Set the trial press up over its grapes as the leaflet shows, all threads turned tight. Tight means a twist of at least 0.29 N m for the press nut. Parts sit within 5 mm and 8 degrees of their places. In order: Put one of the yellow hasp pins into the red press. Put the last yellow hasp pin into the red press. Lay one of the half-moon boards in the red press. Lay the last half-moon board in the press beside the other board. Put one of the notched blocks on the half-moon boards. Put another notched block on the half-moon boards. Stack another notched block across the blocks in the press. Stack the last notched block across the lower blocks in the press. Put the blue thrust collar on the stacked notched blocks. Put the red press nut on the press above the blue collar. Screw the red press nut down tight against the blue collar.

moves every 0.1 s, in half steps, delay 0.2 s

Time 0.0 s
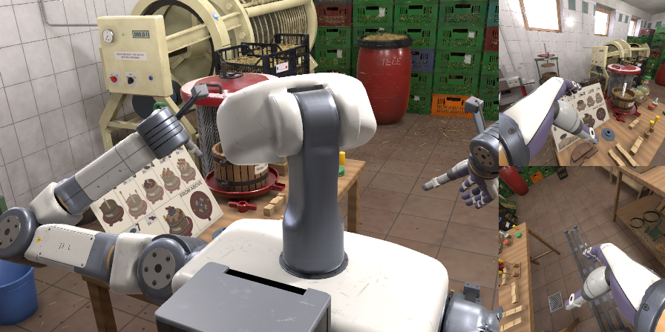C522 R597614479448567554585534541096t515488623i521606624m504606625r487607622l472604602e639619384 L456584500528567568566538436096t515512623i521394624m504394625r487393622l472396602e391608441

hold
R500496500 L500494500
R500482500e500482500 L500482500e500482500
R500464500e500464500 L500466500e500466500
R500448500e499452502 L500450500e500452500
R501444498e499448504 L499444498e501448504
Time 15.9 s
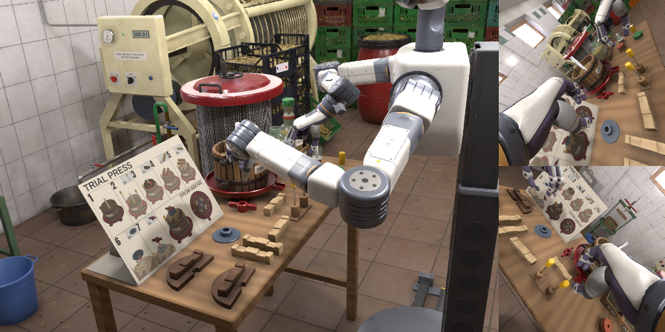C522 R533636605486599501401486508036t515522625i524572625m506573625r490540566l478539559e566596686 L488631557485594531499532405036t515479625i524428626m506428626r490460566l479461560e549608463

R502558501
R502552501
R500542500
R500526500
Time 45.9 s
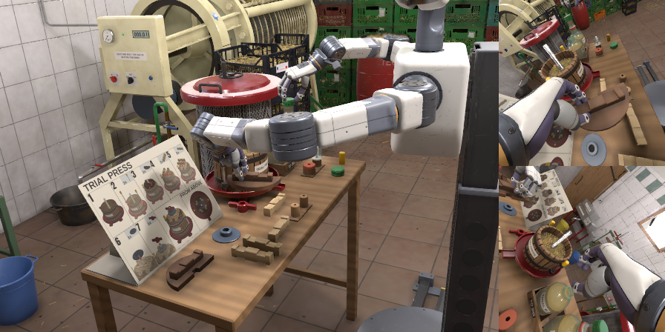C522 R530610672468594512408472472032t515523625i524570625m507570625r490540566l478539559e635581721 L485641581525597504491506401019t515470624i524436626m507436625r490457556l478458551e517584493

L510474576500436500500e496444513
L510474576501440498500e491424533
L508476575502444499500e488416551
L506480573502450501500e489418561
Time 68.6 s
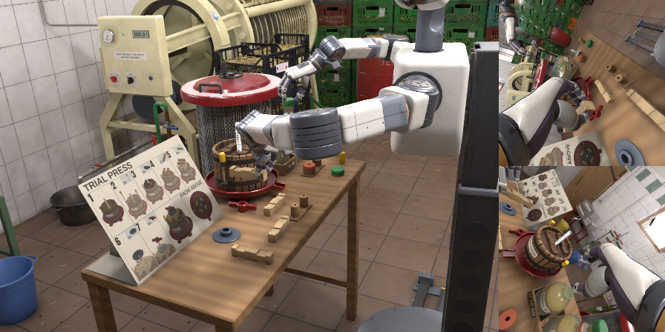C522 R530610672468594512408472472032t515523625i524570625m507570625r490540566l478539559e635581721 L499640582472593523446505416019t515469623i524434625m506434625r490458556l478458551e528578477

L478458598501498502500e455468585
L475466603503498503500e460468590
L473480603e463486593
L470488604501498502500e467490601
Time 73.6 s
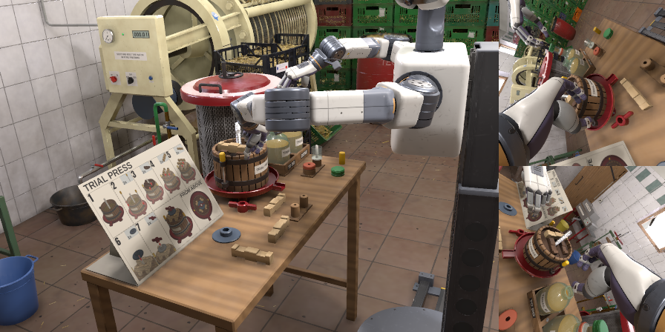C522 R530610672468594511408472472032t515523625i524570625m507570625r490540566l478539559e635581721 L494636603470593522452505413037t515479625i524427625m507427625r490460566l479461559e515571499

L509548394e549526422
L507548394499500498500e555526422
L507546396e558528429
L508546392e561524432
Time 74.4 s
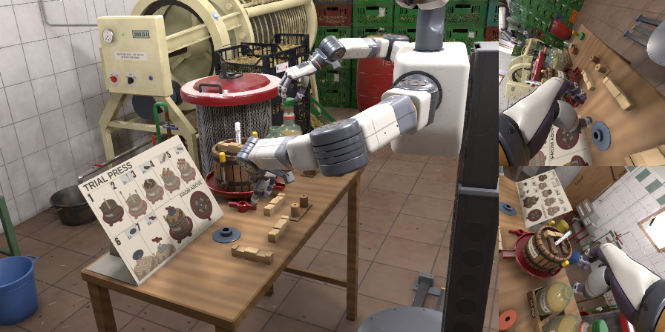C522 R530610672468594511408472472032t515523625i524570625m507570625r490540566l478539559e636581721 L497655559471593521452505413038t515479625i524427625m507427625r490460566l479461559e537583467

L511544397498500499500
L509546401
L507548423
L504548449
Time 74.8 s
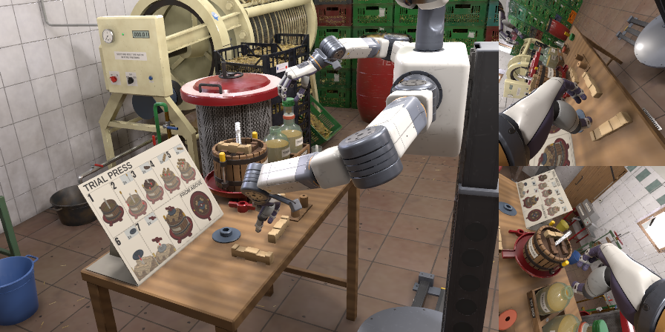C522 R530610672468594511408472472032t515523625i524570625m507570625r490540566l478539559e636581721 L499663538472594521452505413038t515479625i524427625m507427625r490460566l479461559e550585458

L503540476
L500524492
L501510498
hold
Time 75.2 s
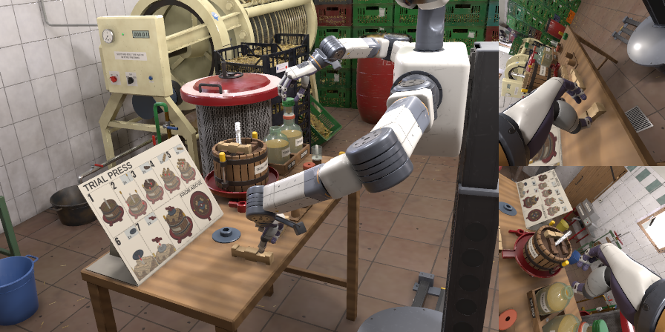C522 R530610672468594512408472472032t515523625i524570625m507570625r490540566l478539559e636581721 L500672528472594521452505413038t515479625i524427625m507427625r490460566l479461559e554586456

hold
hold
hold
L499516502500504500500
L502532501500506500500
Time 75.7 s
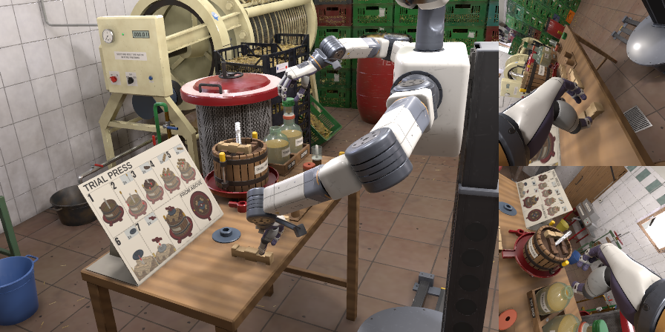C522 R530610672468594512408472472032t515523625i524570625m507570625r490540566l478539559e635581721 L500673528472594521452505413038t515479625i524427625m507427625r490460566l479461559e553586456

L502540501
L500534500500502500500
L500522500
hold
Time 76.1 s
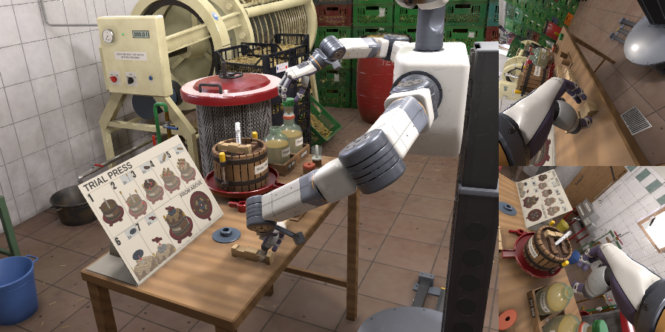C522 R530610672468594512408472472032t515523625i524570625m507570625r490540566l478539559e635581721 L501679528473594521449505414038t515479625i524427625m507427625r490460566l479461559e551587457

hold
Lt500494500i500504500m500504500
hold
Lt500494500i500504500m500504500
Lt500495500i500504500m500504500
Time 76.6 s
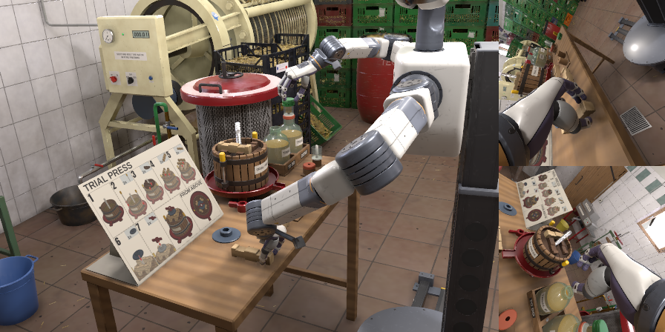C522 R530610672468594512408472472032t515523625i524570625m507570625r490540566l478539559e635581721 L501680528473594521449505414036t515478625i524428625m507427625r490460566l479461559e549588458

Lt500495500i500504500m500504500
Lt500495500i500504500m500504500
Lt500498500i500505500m500504500
Li500501500m499500500
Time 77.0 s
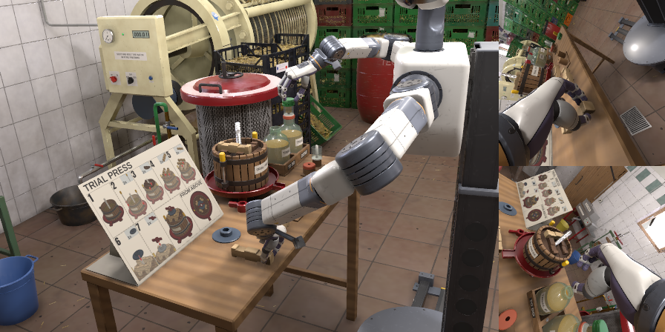C522 R530610672468594512408472472032t515523625i524570625m507570625r490540566l478539559e635581721 L500680528473594521449505414024t515472625i524432625m507432625r490460566l479461559e549588458

Lt501491497i499503499m499502499r500500499l500500499
Lt502484495i499505498m499505498r500500497l500500497
Lt502482494i499508497m500507497l501500497
Lm500508497r500500497
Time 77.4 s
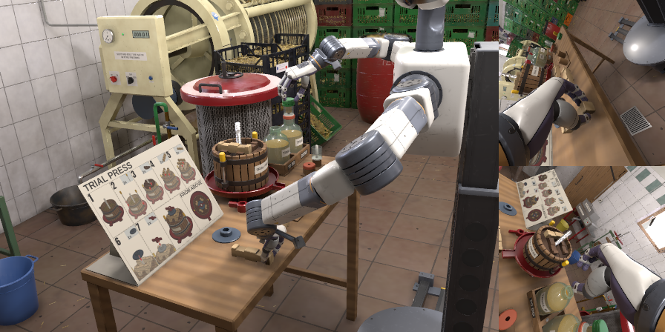C522 R530610672468594512408472472032t515523625i524570625m507570625r490540566l478539559e635581721 L501680528473594521449505414021t515471625i524434626m506434625r490460566l479461559e550588458

Li499509498r500500497l501499498
Ll500500498
Lt501484495r500500497l500500498
Lr499500497l500500498
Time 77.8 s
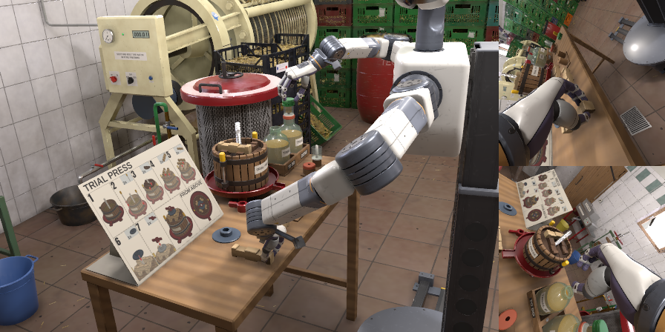C522 R530610672468594512408472472032t515523625i524570625m507570625r490540566l478539559e635581721 L501680528473594521449505414019t515468624i524434625m506434625r491460561l479460556e549588458

L500486500
L500462500r500499498l500499498
L499440512
L499432531
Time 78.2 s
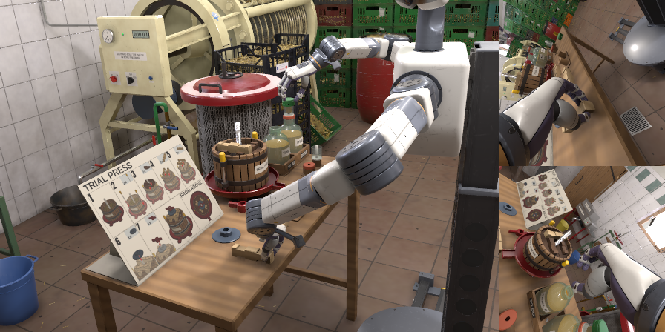C522 R530610672468594512408472472032t515523625i524570625m507570625r490540566l478539559e635581721 L500679528473594521449505414019t515469624i524434625m506434625r490460558l479460553e550588458

L503436557r499499499l500499499
L507440579
L513444593e468490516
L520446599502500501500r500499499e463488521
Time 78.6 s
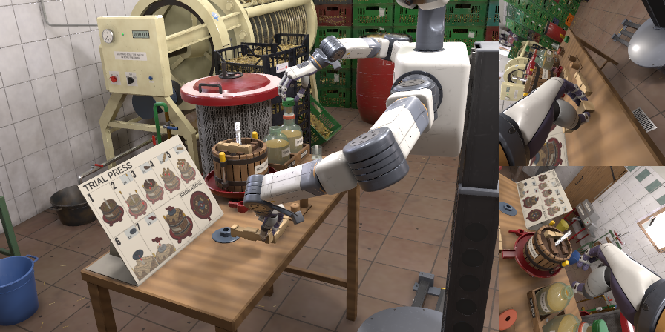C522 R530610672468594512408472472032t515523625i524570625m507570625r490540566l478539559e635581721 L501666536473594521449505414019t515469624i524434625m506434625r490459557l478459552e552586456

L525450601e459488526
L532454601e456492531
L534456599501500502500e448488537
L534458599e448482543
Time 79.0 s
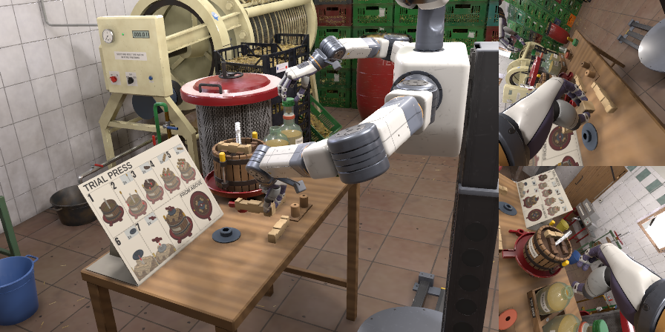C522 R530610672468594512408472472032t515523625i524570625m507570625r490540566l478539559e635581721 L505655556472594522449505414019t515469624i524434625m506434625r490458556l478459551e545584461

L538458600e444480551
L539458598e442476558
L539458596e442470567
L538458600502500501500e440462581
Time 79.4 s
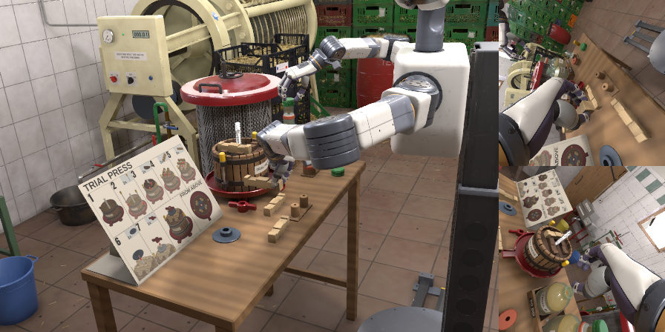C522 R530610672468594512408472472032t515523625i524570625m507570625r490540566l478539559e635581721 L512647576471593522449504414019t515469624i524434625m506434625r490458556l478459551e534580470

L536462602
L531462602
L525462603502498501500
L518464605
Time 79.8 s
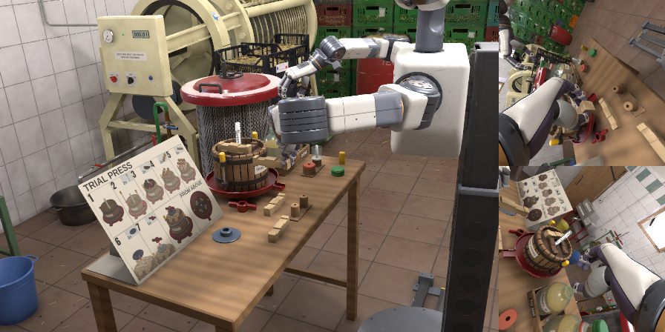C522 R530610672468594512408472472032t515523625i524570625m507570625r490540566l478539559e635582721 L519639597471593522449505414019t515469624i524434625m506434625r490458556l478459551e522573485

L507466608501500502500e465468609
L492468608501500502500e473472609
L474476605
L459482601
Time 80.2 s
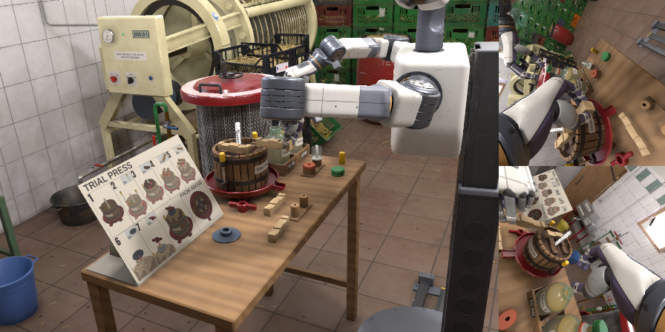C522 R530610672468594512408472472032t515523625i524570625m507570625r490540566l478539559e635581721 L522631618470593522449504414019t515469624i524434625m506434625r490458556l478459551e513567507

L440490593503500503500
L426498583
L420510571e494534565
L420518554
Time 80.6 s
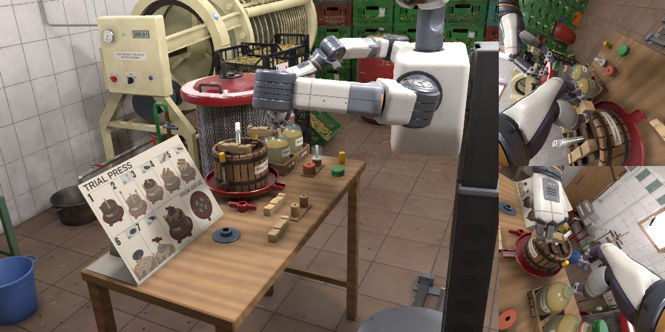C522 R530610672468594512408472472032t515523625i524570625m507570625r490540566l478539559e635581721 L513628638469592523449505414019t515469624i524434625m506434625r490458556l478459551e510567526

L432526533
L454534510
L474530495
L490520493
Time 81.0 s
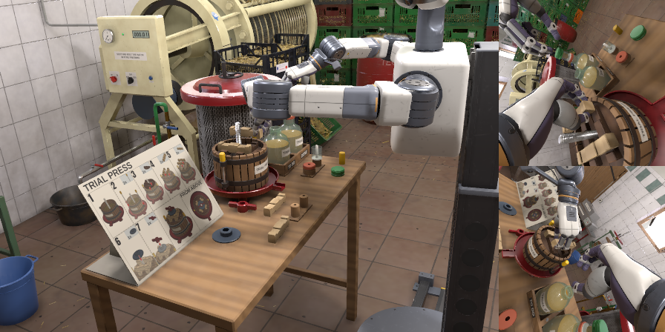C522 R530610673468594512408472472032t515523625i524570625m507570625r490540566l478539559e635581721 L500632648469592523449505414019t515469624i524434625m506434625r490458556l478459551e509575537

Lt501485495i499509497m500508497r500499499
L500502500
L500500500
hold
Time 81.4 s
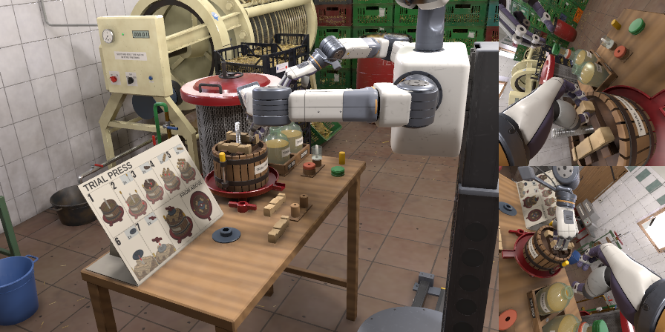C522 R530610672468594512408472472032t515523625i524570625m507570625r490540566l478539559e635581721 L496636647469592524449505414019t515469624i524435625m506434625r490458556l478459551e509579537

hold
L504504501
L508510502502498501500
L506510502
L502506501
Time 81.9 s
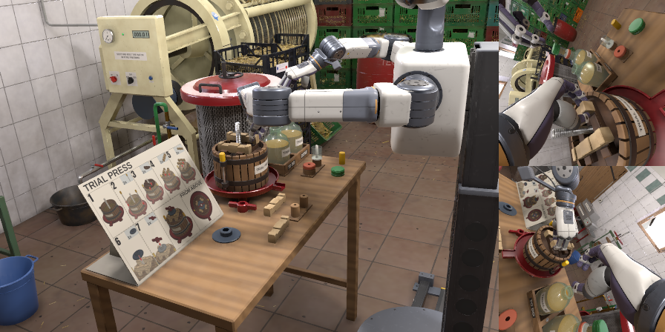C522 R530610672468594512408472472032t515523625i524570625m507570625r490540566l478539559e635581721 L496636647469592524449505414019t514469624i524435625m507435625r490457556l478459551e509579537

L498506499
L500508500498500499500
L500510500
L500510500499500498500
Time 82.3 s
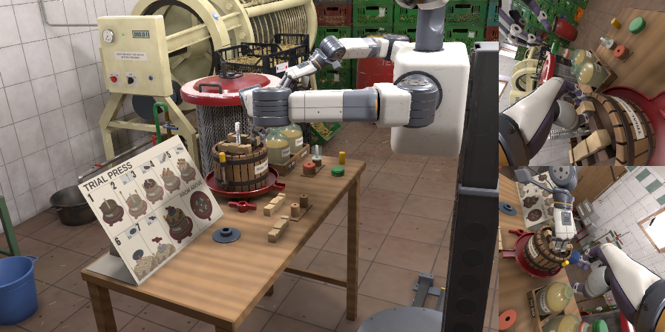C522 R530610672468594512408472472032t515523625i524570625m507570625r490540566l478539559e635581721 L497638648468592524450505413019t514469624i524435625m507435625r490457556l478459551e509580537

L500510500499500498500
L499508502499500498500t502488497i499506499m499506498
Lt501496499i500502499m500502499
L500502500t500501500i500499500m500499500
